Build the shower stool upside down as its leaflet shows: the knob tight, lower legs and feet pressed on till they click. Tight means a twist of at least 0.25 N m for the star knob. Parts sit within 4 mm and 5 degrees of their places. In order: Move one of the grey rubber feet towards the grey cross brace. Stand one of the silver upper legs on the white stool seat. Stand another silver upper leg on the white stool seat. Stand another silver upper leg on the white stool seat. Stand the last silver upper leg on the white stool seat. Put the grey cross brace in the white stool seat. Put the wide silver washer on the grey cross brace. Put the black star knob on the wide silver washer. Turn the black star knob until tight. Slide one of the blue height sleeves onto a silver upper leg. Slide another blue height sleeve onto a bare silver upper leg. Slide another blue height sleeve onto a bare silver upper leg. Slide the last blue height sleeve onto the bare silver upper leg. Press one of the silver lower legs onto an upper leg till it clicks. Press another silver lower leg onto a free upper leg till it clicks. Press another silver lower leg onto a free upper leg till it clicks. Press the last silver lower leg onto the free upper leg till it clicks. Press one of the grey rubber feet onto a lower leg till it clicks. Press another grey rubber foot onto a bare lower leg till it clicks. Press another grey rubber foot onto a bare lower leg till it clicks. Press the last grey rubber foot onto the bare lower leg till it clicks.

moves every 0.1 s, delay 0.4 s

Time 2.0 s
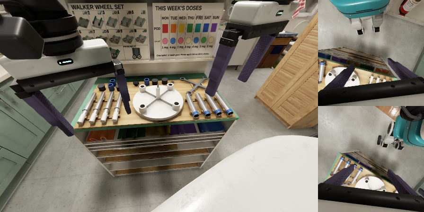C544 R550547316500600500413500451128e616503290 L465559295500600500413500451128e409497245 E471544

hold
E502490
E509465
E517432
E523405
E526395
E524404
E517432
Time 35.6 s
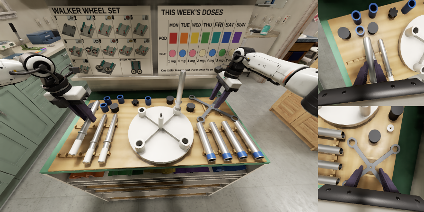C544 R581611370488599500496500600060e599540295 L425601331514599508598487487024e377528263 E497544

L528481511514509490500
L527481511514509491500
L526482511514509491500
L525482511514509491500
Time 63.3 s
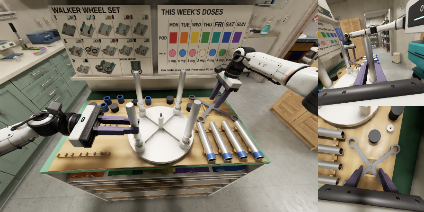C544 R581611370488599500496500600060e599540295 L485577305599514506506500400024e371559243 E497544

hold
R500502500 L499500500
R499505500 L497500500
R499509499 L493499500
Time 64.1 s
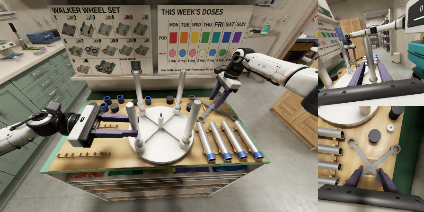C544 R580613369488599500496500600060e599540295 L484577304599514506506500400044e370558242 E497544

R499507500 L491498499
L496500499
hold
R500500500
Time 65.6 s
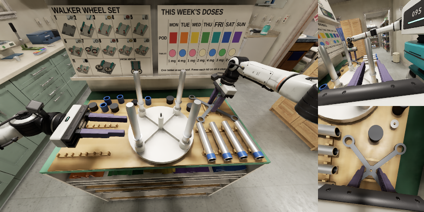C544 R580620369488599500496500600049e598544296 L475576304599514506506500400044e368555237 E497544

hold
R500498500 L499500501499499501500
R500493500 L498501503498497502500
R498482499 L495503508497494505500
R496470496 L492504514495492508500
R492461492 L489506522493490510500
R488455488 L486509528493488511500
R483454485499499500500 L484510533493487511500
R481454483 L484510535493487512514
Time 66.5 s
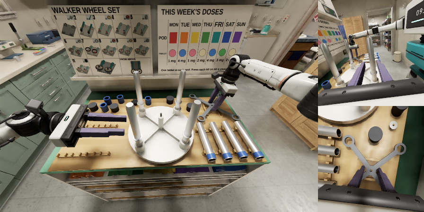C544 R579615369488599500496500600049e600540295 L473577306597520512513497401044e367552236 E497544

R479455483 L484510535493488512500
R479455483 L484511535493488511500e504492518
R477456483 L484512535492487511500e506493521
R476456483 L484510535493487512500e507494522
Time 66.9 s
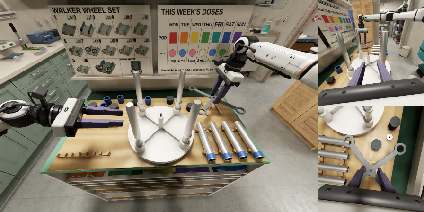C544 R574598364488599500495499600049e604534293 L468580317591535524529490405044e367550238 E497544

R474458484 L484511534493487512500
R473458484 L484510533493487512500
R471460484 L483510532492487512500
R469462483500499500500e486478501 L483510532493488512500
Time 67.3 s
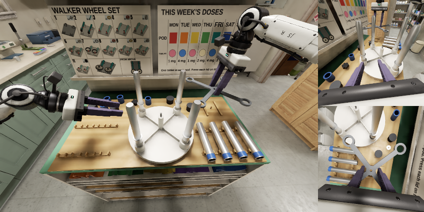C544 R563576356488599500495500600049e604523290 L460586335576555535550486414058e370547248 E497544

R467464483e483476501 L484511531493488512500
R464466484e480473499 L485511530493487511500
R461471483e478476500 L486511528493487511500
R458477483e476482502 L488511524493488512500
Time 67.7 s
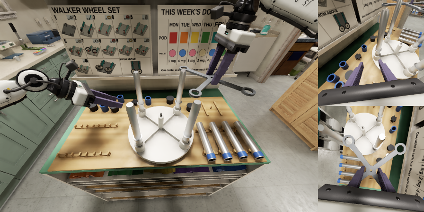C544 R551557349488599500495500600049e599514291 L453590350557571541567488427058e375544260 E497544

R455484482e475487503 L490510519493489511500
R454491482 L493510514494490510500
R454501482 L496507507497493507500
R456510483 L498503503499496504500
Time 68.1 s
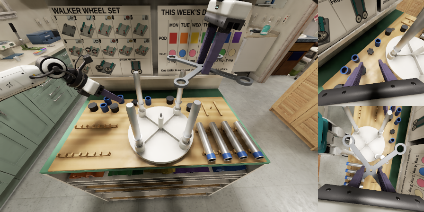C544 R535544341489599500495500600049e589504291 L446595362536584541581493442058e384541272 E497544

R464516486
R473520489
R484519494
R492514497
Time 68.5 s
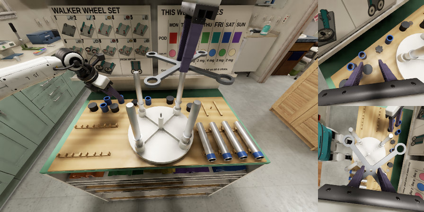C544 R517541334489599500495500600049e581501293 L444598367521590538588499452058e390539278 E497544

R497508498
R499504499
hold
hold
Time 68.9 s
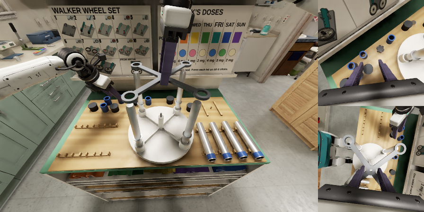C544 R505549329489599500494500600049e575504295 L444599368519591538589500454058e390539279 E497544

hold
hold
hold
hold
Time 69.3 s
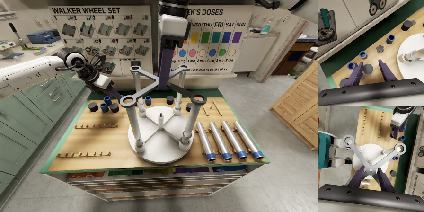C544 R504551329488599500494500600049e576505296 L444599368520591538589500454058e390539279 E497544

hold
R500502500
R500504501500499500500
R501506501
R500508500
R500509500
R500509500
R500513500
R500519500
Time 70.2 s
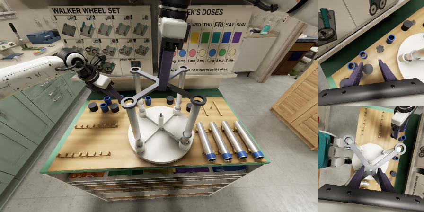C544 R504554329488599499494500600049e576506296 L444599368520591538589500454058e390539279 E497544

R501525500e507509502
R500530500e507510502
R500532500
R500533500
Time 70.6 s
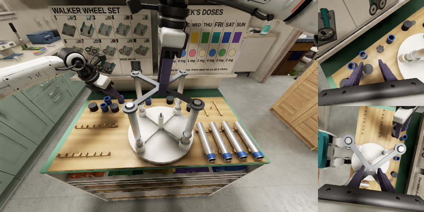C544 R504558329488599499494500600049e577508297 L444599368520591538589500454058e390539279 E497544

R500532500
R500531500
R500529500
R500525500
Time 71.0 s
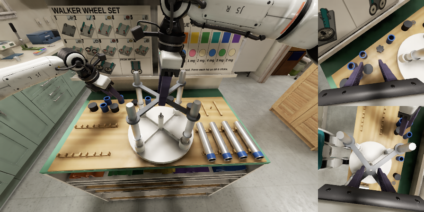C544 R504573329489599499494500600049e580514299 L444599368520591538589500454058e390539279 E497544

R500518500
R500512499
R500510500
R500511500
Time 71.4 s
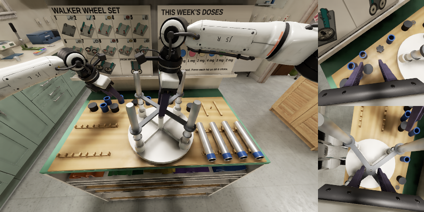C544 R504586329488599499494500600049e581520300 L444599368520591538589500454058e390539279 E497544

R500509500
R500505500
R500502500
hold
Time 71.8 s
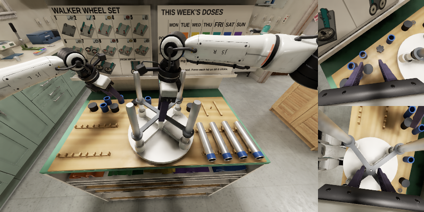C544 R504591329488599499494500600049e581522301 L444599368520591538589500454058e390539279 E497544

hold
R500500500500500500515
R500500500500500500511
hold
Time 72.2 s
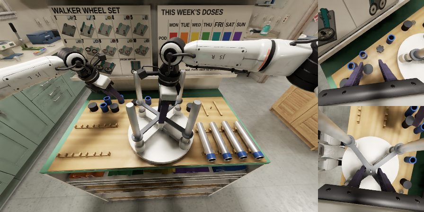C544 R504594329488599500494500600049e581524301 L444599368520591538589500454058e390539279 E497544

hold
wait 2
L501500500
R501497500 L504502501
R503492500500501501500 L508505503
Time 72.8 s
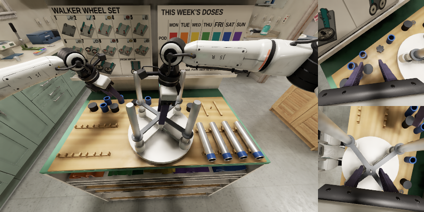C544 R504594329488599500494500600060e581524301 L444599368520591538589500454058e390539279 E497544

R508483502501503502500 L519510506
R515476503501505504500 L531515510
R527479506501508506500 L536517511
R538487510502511507500e544499481 L534516510
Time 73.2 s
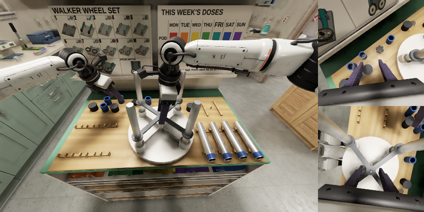C544 R504593329488599500494500600060e581523301 L445599368520591538589500454058e391539279 E497544

R543497514502512508500e545503478 L523512507500499500500
R543506516502511508486e541510478 L512506504
R540514520502511507500 L505502502
R535520526502512508500
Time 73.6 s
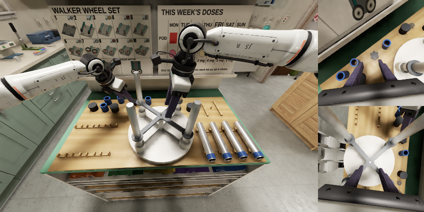C544 R513585331481598503504497600060e591521297 L458606372520591537589500453058e399542285 E497544

R528523532502512508500
R521523537502512508500
R513522542503512508500
R507521546503513508500
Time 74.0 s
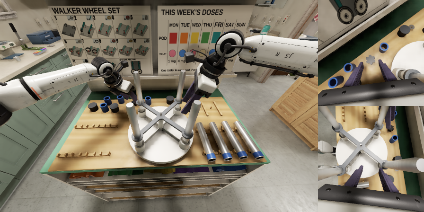C544 R533590341469594512524496597046e612527286 L463608374519591537589500454058e405543289 E497544

R502521547503512508500
R498521547503512508500
R494522542503511507500
R492521534503509506500
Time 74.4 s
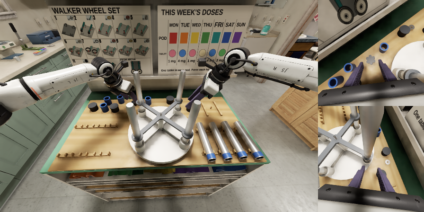C544 R539598356462590520540497592046e614533285 L463608374519591538589500454058e404543288 E497544

R493516521502506504500
R494509510502504502500
R496503504
hold
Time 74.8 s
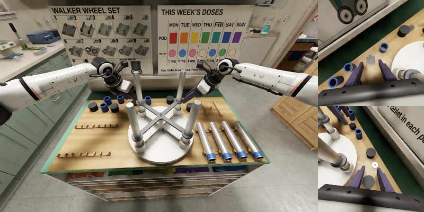C544 R538609377455584530556500583046e605543292 L463608374519591538589500454058e404543288 E497544

R499500500500500500500
hold
hold
hold
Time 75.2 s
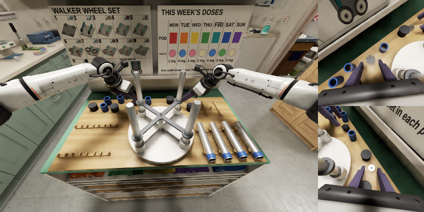C544 R537612380455583533559500581046e603545292 L463608374519591538589500454058e404543288 E497544

R499502502
R497505503
R495510505
R494513507
R494514506
R494511505
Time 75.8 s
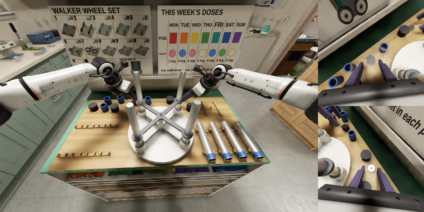C544 R536613380455583533559500581046e602546293 L463608374519591538589500454058e404543288 E497544

R496507503
R497504502
R499502501
hold
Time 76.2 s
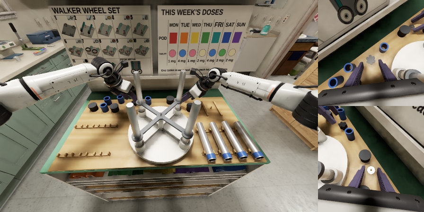C544 R534618382455583533559500581046e599548295 L463608374519591538589500454058e404543288 E497544

R500500500500500500460
R500500500500500500460
R500500500500500500460
hold
R500500500500500500460
R500500500500500500490
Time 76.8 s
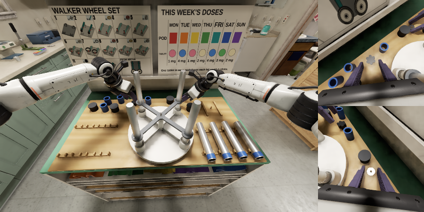C544 R533620383455583533559500581046e597549296 L463608374519591538589500454058e404543288 E497544

R500500500500500500490
R500500500500500500490
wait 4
R500497500
R501492499500499500500
R502481495500496500500e507489497
R504470489500492500500e511485496
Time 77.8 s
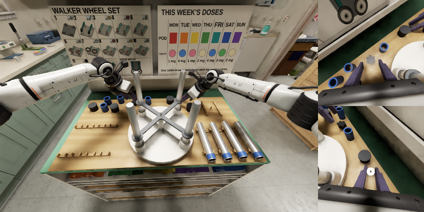C544 R533620383455583533559500581028e597549295 L463608374519591538589500454058e404543288 E497544

R508463479500489500500e519483491
R511462469500486500500
R511467461499484500500 L500500500
R508472455499484500500
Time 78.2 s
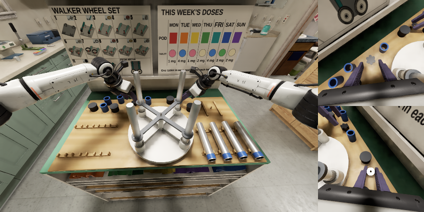C544 R533614382453583531556500583028e598547295 L463608374519591538589500454058e404543288 E497544

R502476451499484500500
R495479448499485500500
R485482450499485500500
R476484454499486500500
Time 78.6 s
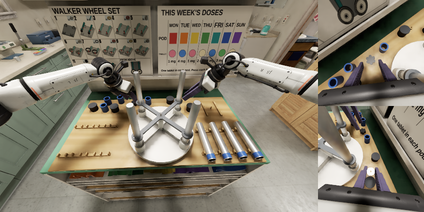C544 R538597365448583520535499594028e612540287 L463609374519591537589500454058e404543288 E497544

R467485460499487500500e497491503 Le500501500
R460485466499488500500
R455486473499490500500
R454489480499492501500
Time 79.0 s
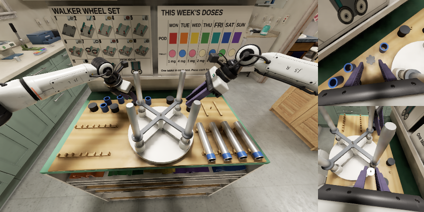C544 R532588344445583509514499599028e618537281 L463609374519591537589500454058e404544288 E497544

R458496487500494501500
R464502492500496501500
R476508495500497500500
R488511498
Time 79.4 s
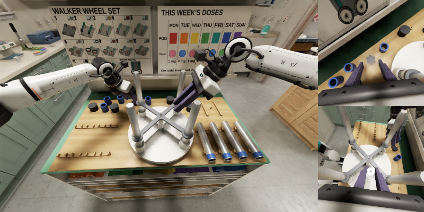C544 R514583331445583499498500600028e611534287 L463609374519591538589500454058e405544288 E497544

R495508500
R498504500500500501500
hold
hold
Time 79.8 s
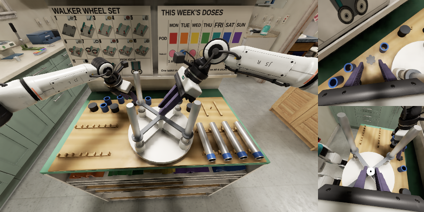C544 R503585329445583496493500600028e604534292 L463609374519591538589500454058e405544288 E497544

hold
hold
hold
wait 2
R500501500
